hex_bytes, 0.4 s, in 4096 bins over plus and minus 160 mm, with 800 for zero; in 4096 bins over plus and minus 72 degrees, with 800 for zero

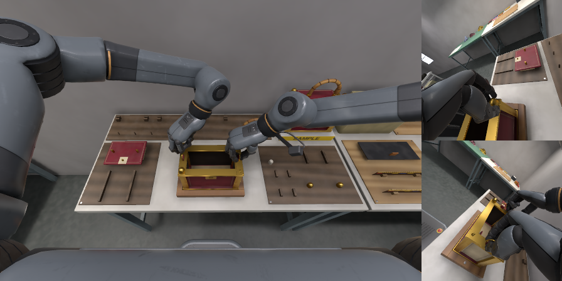R 88 479 272, -1 100 1, -100 -1 0, 0, tips 16 37 123, 24 54 125, 6 52 123, -14 42 57. L -88 476 318, 0 100 0, 81 0 58, 17, tips 17 -30 123, 25 -63 124, 6 -63 124, -13 -41 66. Base. Head 0 55. Camera 1405, 0 82 57, 100 0 0

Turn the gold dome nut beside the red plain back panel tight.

800800800800800800FF68008008008008008008008008008008008007FA8008038027FD876FFF80A76A7D480184C7F18008507E58018007F3800800800800800
